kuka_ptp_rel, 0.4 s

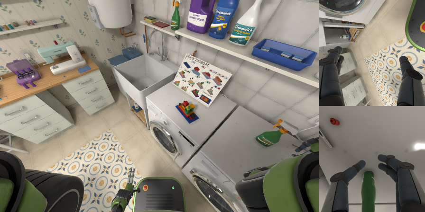R joints 73 30 89 19 -85 153, 284 -780 941, -1 2 -100, -74 67 2, 28, tips 0 -23 146, 12 22 147, -12 22 147. L joints -7 -34 73 -2 -33 8, 202 219 512, 72 0 -69, -69 0 -72, 126, tips 0 75 145, 12 -74 147, -12 -74 147. Torso joints 595. Base. Head 0 52. Camera 106 -2 1595, 62 0 -78, 0 -100 0

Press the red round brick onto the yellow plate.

R: PTP_REL {A1 1.85, A2 12.71, A3 -25.76, A4 1.57, A5 12.15, A6 -4.75}
R: GRIP(27.7)
L: PTP_REL {A1 0.34, A2 0.02, A3 -0.05, A4 0.12, A5 0.04, A6 -0.43}
